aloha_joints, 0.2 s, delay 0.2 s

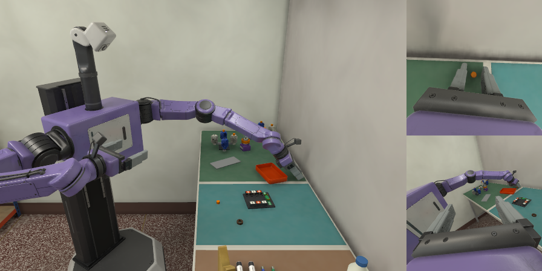R joints 151 87 36 132 13 -57 120, 363 -120 307, -3 100 -7, 99 2 -12, 94. L joints 92 38 56 42 81 41 27, 758 491 21, 60 25 -76, 39 -92 0, 34. Torso joints 571. Camera 948 -638 667, -49 78 -39, 85 52 -1
[1.614, 0.661, 0.985, 0.727, 1.417, 0.710, 0.463, 0.36, 2.631, 1.526, 0.628, 2.298, 0.227, -1.001, 2.103, 1.00, 0.571]

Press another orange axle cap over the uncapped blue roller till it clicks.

[1.610, 0.658, 0.986, 0.722, 1.420, 0.709, 0.461, 0.00, 2.631, 1.527, 0.628, 2.298, 0.227, -1.001, 2.102, 1.00, 0.571]
